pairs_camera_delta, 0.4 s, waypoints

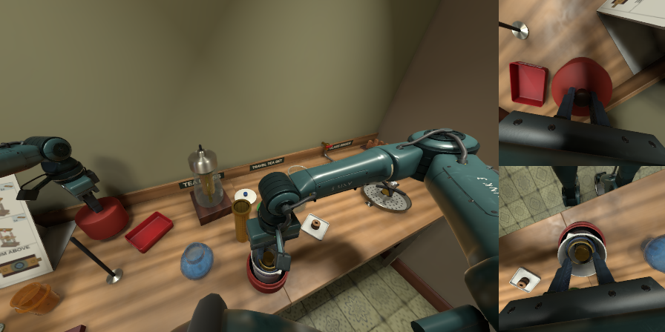R 51 216 425, -1 80 60, -96 16 -22, 39. L -489 128 526, 0 81 59, -87 -29 39, 26. Base. Camera 1331, 0 -81 -59

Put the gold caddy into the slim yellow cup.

R: position x=+26 y=-70 z=+50 rotation rx=+0.0 ry=+8.1 rz=+6.0 grip=-5 | L: position x=+74 y=-53 z=-65 rotation rx=-0.1 ry=+0.0 rz=-0.1 grip=-26 | base forward=+0 left=+0 turn_left=+0.0
